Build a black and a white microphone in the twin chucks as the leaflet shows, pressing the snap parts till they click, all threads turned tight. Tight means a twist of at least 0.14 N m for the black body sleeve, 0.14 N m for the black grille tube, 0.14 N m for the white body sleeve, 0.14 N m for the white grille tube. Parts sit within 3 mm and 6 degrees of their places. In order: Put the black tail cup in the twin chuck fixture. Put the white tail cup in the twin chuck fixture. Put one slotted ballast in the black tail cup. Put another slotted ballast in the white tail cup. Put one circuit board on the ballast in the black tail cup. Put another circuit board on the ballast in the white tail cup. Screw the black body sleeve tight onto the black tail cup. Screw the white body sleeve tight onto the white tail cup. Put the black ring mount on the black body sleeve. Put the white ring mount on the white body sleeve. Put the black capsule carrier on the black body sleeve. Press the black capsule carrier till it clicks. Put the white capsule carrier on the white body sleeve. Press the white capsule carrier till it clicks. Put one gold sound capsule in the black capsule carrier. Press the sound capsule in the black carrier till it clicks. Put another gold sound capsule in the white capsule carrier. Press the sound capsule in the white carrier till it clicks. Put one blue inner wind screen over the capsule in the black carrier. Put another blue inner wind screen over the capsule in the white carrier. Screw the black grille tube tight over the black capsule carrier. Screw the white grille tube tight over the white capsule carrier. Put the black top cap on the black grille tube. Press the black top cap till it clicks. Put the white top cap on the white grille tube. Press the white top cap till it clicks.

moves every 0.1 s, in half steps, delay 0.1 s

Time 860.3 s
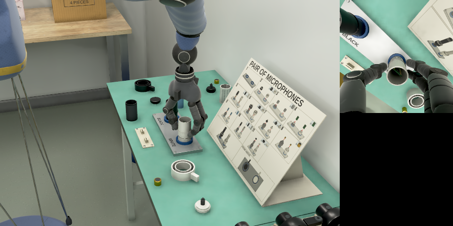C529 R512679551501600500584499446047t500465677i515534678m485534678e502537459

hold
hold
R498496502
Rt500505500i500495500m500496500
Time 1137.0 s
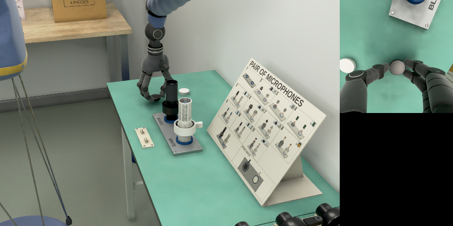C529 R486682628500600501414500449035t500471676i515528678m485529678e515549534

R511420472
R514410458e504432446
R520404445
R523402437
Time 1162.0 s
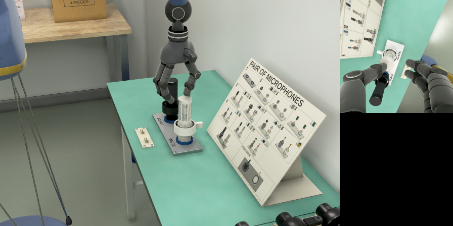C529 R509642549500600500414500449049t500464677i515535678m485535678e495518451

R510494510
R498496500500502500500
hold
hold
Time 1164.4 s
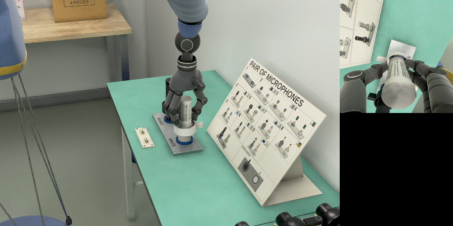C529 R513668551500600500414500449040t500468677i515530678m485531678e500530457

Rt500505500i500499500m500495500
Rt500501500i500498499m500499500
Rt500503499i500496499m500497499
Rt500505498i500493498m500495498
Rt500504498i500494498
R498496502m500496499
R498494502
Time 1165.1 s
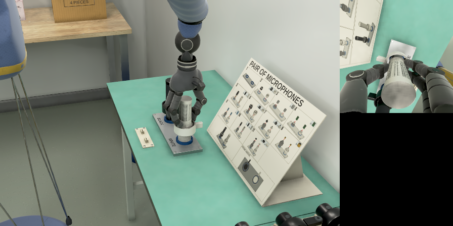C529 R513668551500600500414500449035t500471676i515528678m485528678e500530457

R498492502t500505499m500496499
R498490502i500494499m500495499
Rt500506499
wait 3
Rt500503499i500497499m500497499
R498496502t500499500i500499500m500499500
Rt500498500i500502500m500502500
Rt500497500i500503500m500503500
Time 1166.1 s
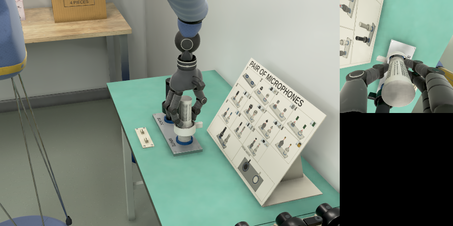C529 R513667551500600500414500449037t500470677i515529679m485529679e500530457

Rt500496500i500504500m500504500
Rt500496500i500505500m500504500
Ri500503500
Ri500501499
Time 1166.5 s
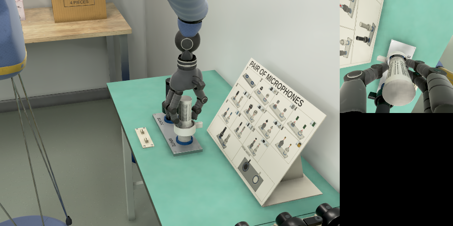C529 R513667551500600500414500449045t500466677i515534679m485533679e500530457

R498494502t500497500i500502499m500503499
R498478502t500493500i500507499m500507499
R498458502t500493500
R498438502i500505500
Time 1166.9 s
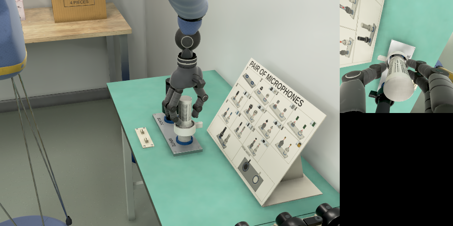C529 R513663551500600500414500449056t500460677i515539678m485539678e499528456

R496420501m500502500e486458485
R494400501
R488388500
R463398491
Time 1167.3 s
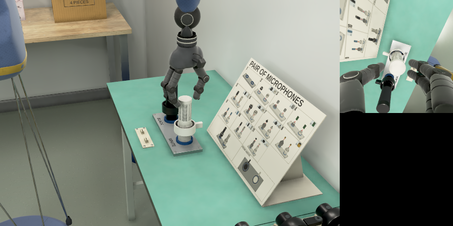C529 R512643551500600500414501449060t500458677i515540678m485540678e495518451

R440414485e472464464
R436436482e475472471
R442452485e479482472
R457476492e487496479
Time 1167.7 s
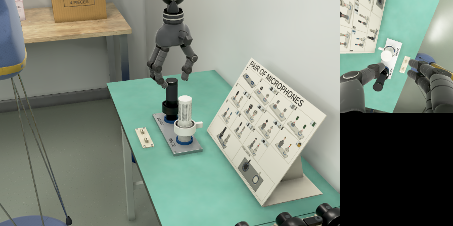C529 R500628547501600501414501449060t500458677i515540678m485540678e489511445

R470494495e494502489
R484502497
hold
R496498501
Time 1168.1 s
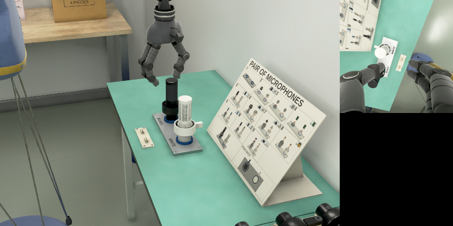C529 R496628546500600500414500449060t500458677i515540678m485540678e489511444

hold
hold
hold
hold
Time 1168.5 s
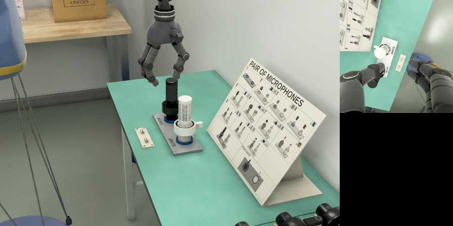C529 R496628546500600500414500449060t500458677i515540678m485540678e489511444

hold
hold
hold
hold
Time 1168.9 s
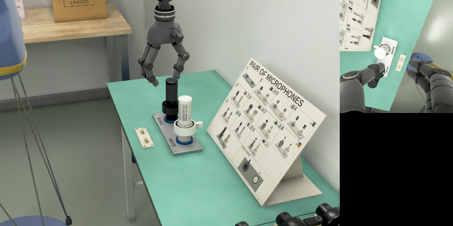C529 R496628546500600500414500449060t500458677i515540678m485540678e489511444

hold
hold
hold
hold
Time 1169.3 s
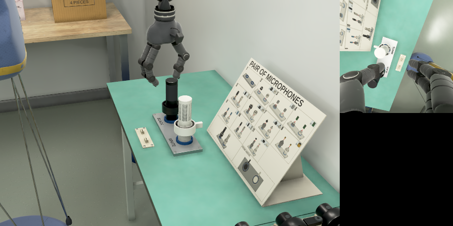C529 R496628546500600500414500449060t500458677i515540678m485540678e489511444

done
